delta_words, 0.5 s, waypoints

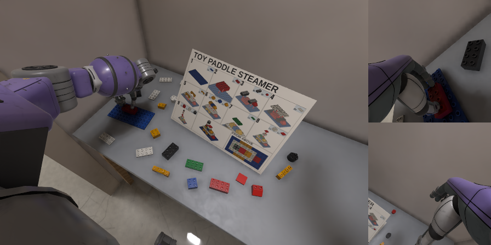R 381 14 204, 0 100 0, 50 0 87, 96, tips 15 -12 123, 21 106 124, 4 106 125, -13 107 122. L -252 570 500, -10 98 -18, 92 2 -40, 35, tips 15 -22 124, 23 -70 125, 6 -74 126, -10 -40 66. Base. Head 30 55. Camera 613, 0 82 58, 100 0 0

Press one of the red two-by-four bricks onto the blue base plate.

R left 1 away 3 tipaway 0 L down 1 tipnear 2 tipright 1 open 13t500504500i504485502m500500500r500500500
